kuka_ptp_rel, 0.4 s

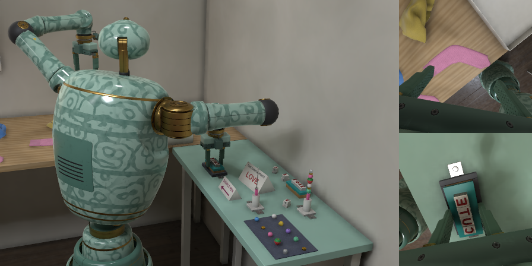R joints 102 35 -108 110 109 -87 46, 460 -137 33, 0 0 -100, 83 -56 0, 45. L joints 32 128 -10 108 163 -110 44, 347 477 335, 0 0 -100, 0 -100 0, 110. Torso joints 239. Base. Camera -990 -1112 823, 76 55 -36, 60 -80 3

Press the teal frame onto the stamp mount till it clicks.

R: PTP_REL {A1 -0.55, A2 -0.10, A3 -0.08, A4 -0.38, A5 -0.60, A6 0.32, A7 -0.23}
R: GRIP(33.9)
L: PTP_REL {A1 -0.10, A2 0.05, A3 0.10, A4 -0.11, A5 0.08, A6 -0.04, A7 -0.03}
SET_base({forward 0.0, left -0.1, turn_left -0.04})
